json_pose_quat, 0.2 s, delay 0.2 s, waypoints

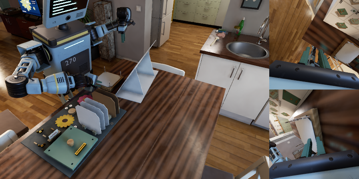R 374 -50 45, -11 77 -63, 10 -62 -78, 16. L 290 334 216, 1 -1 -100, 44 -90 1, 29. Base. Camera 1154 -691 780, -46 63 -63, 81 59 0
{"right": {"position": [0.374, -0.050, 0.045], "rotation": [0.429, -0.900, -0.067, 0.028], "gripper": 0.016}, "left": {"position": [0.290, 0.334, 0.216], "rotation": [0.005, 0.974, 0.228, 0.005], "gripper": 0.029}, "base": [0.000, 0.000, 0.000]}

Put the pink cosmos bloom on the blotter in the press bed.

{"right": {"position": [0.374, -0.062, 0.088], "gripper": 0.025}, "left": {"position": [0.290, 0.334, 0.217]}}
